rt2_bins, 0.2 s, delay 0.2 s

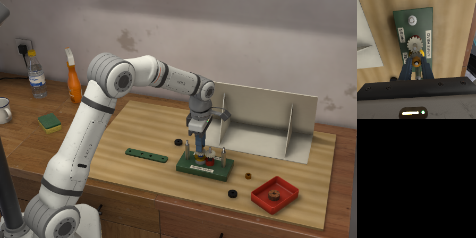R 529 313 105, 0 0 -100, -53 -85 0, 20. Base. Camera 230 -961 1077, 15 82 -55, 98 -19 -2

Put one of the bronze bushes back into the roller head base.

0 128 128 125 128 128 128 220 128 128 128
